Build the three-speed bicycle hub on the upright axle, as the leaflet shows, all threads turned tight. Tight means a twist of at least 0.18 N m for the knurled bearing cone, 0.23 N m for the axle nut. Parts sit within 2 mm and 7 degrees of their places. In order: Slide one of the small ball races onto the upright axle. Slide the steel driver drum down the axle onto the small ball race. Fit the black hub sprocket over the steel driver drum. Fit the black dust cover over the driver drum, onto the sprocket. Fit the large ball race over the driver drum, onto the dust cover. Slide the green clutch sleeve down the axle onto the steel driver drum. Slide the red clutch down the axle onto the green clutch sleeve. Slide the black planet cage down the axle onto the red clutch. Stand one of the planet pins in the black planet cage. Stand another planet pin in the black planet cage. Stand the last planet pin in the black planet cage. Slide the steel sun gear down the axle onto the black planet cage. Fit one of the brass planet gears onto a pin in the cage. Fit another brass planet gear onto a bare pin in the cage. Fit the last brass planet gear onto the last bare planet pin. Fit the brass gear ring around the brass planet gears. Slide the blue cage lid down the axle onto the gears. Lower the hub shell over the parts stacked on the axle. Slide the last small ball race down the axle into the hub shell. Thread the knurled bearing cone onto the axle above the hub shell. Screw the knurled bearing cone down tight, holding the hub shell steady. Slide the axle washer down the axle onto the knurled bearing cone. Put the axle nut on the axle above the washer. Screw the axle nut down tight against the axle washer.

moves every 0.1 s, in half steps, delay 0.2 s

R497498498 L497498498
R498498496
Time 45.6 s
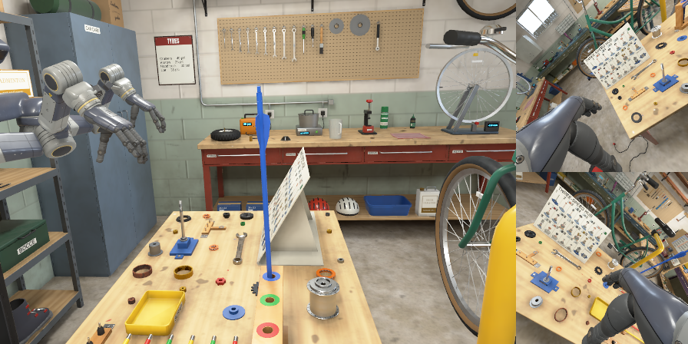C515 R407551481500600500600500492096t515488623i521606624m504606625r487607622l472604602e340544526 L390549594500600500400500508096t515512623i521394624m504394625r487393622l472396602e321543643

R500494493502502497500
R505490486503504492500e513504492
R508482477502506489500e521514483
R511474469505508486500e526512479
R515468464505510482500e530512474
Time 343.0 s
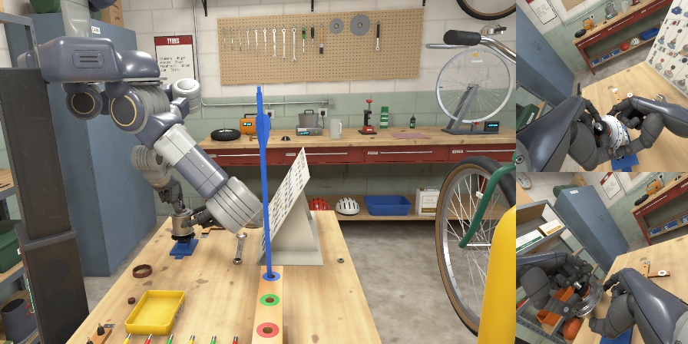C515 R437611518405529491490500600033t515514624i515580625m506545563r490543556l478542551e481567427 L434603518521598502508501400012t518471606i518435607m506455562r490457556l478458550e438517551

L496500499500498500500t498497498i501506497
L496500499500496500500t499499499i500502499
L496500499498496499500t500501500i500499500
L496500499498492499500t500503500i500498500
L496500499500466500500t500504501i500497500
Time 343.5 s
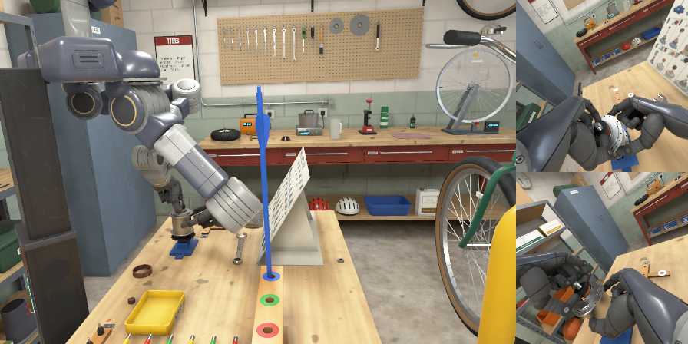C515 R437611518405529491490500600033t515514624i515580625m506545563r490543556l478542551e481567427 L434603518520598503509501400012t518471606i517434607m506455562r490457556l478458550e438517551

L498500499500438500500t499505501i499497500
L499500497501416498500t499505500i499496500m500501505r500502504l500502504e496520517
L498500499501404498500m500502507r500501504l500501503e497502512
L501498498499398497500m500501508r500502507l501502506e493496524
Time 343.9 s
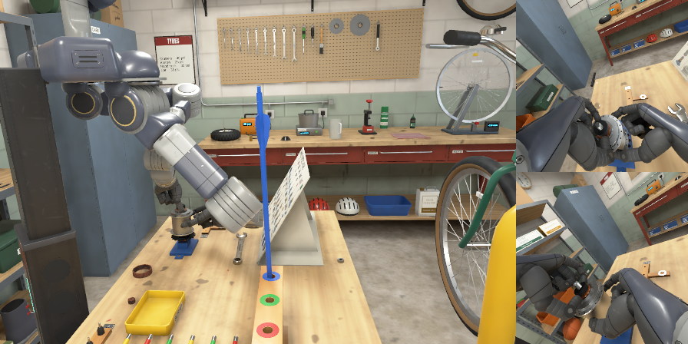C515 R437611518405529491490500600033t515514624i515580625m506545563r490543556l478542551e481567427 L433603518518598511550501414020t517477607i517430607m506455563r490457556l478458551e438521553

L501498498498396499500m500501507r500500504l501501502
L500500500498398499500r500500504l501502503e479524556
L499500502500398500500m500500503r500500502l501501503e474520560
L500500500500398500500r500500502
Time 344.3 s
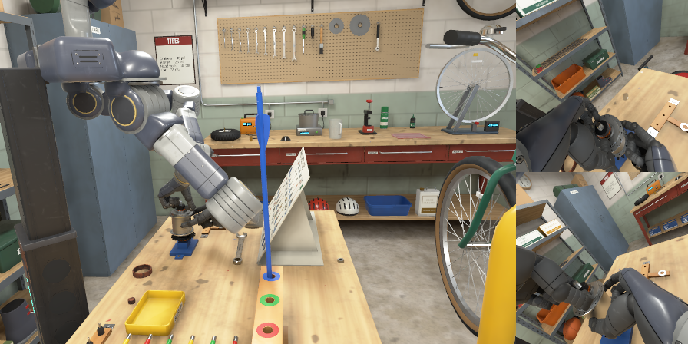C515 R437611518405529491490500600033t515514624i515580625m506545563r490543556l478542551e481567428 L433603518507598520594500466022t517479606i517428607m506457572r490459562l479460556e436522559

L500500500498398499500r500500502l500500502
L499500502498398499500r500501501
L498498503500398500500r500501501e437514583
L498498503500398500500r500501501
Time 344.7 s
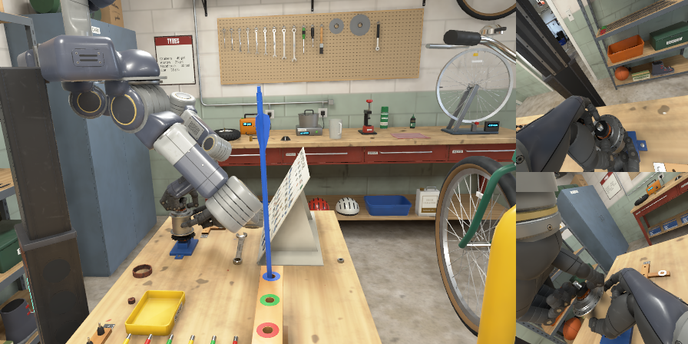C515 R437611518405529491490500600033t515514624i515580625m506545563r490543556l478542551e481566428 L434603518491598519590500543022t517479606i517428607m506456574r490459565l479461559e428527574

L498500503501398498500e415508580
L498500503501396498500e410498572
L496500502498396499500e409486564
L498500503499398497500
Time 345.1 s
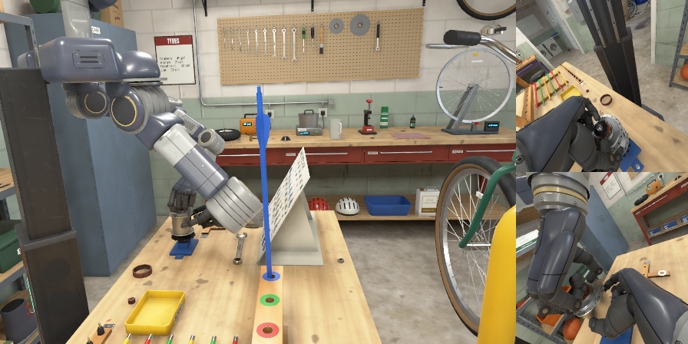C515 R437611518405529491490500600033t515514624i515580625m506545563r490543556l478542551e481567427 L434603518480598508533499594022t517479606i517428607m506456574r490460566l479461559e412530592

L497500505501402498500
L494498501500424500500e458456522
L496498499498448499500
L498500499501458498500e504448501
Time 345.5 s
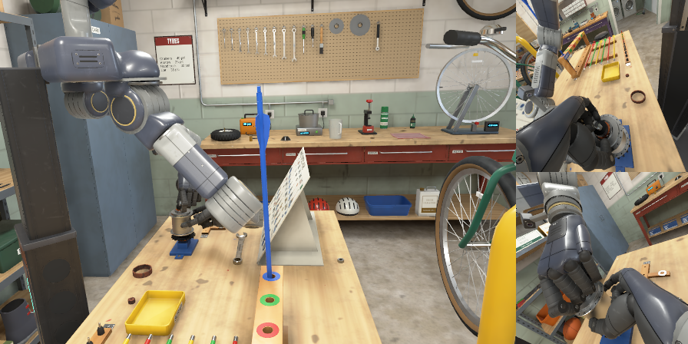C515 R437611518405529491490500600033t515514624i515580625m506545563r490543556l478542551e481567427 L433603518481598492459499591022t517479606i517428607m506456574r490460566l479461559e394525604

L497500501500462500500
L494498498500462500500e482508509
L492500497500456500500
L496500499500448500500
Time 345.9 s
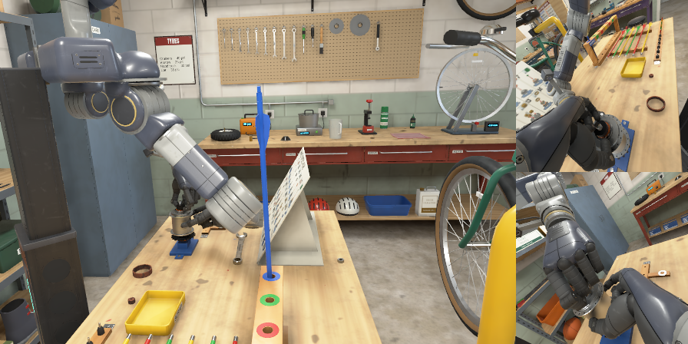C515 R437611518405529491490500600033t515514624i515580625m506545563r490543556l478542551e481567427 L433603518484598487433499574022t517479606i517428607m506456574r490460566l479461559e393514604

L497500501501446498500
L499500502501442498500
L497500501501428498500
L497500501503414499500t499498501i500502501
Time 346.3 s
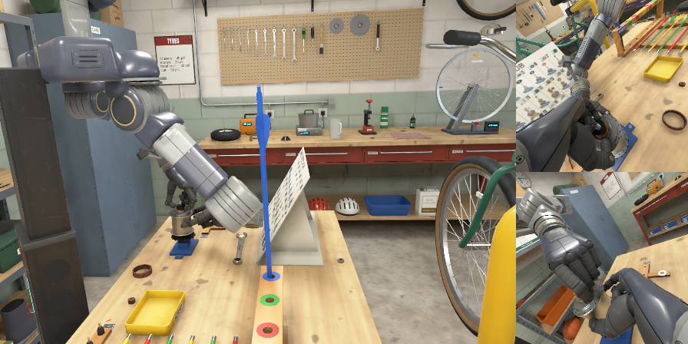C515 R437611518405529491490500600033t515514624i515580625m506545563r490543556l478542551e481567427 L433603518492598481407500537022t517479606i517428607m506456574r490460566l479461559e373543605

L498500499503414499500t500489501i501510501
L497500498501424498500t500496500i500501500
L496500499502454501500t500501500i500502500e509556448
Lt500503499i500503499
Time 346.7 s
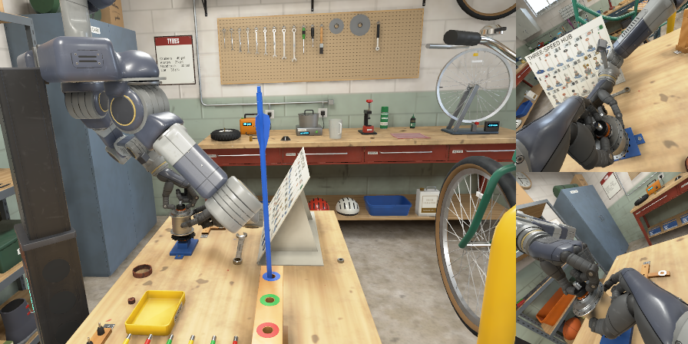C515 R437611518405529491490500600033t514514624i515580625m506545563r490543556l478542551e481567428 L434602518506598479403501476013t517473607i517433608m506456574r490460566l479461559e364571588

Lt500498499i501508498m500500498r500500498l500499499
L497502498500506500500t501492497i502511496m500500497r500500497l501500497
L495502497500530500500t501491497i502510495m500500497r500500497l501499497
L495502497502558501500t501491497i502511496m500500497r500500497
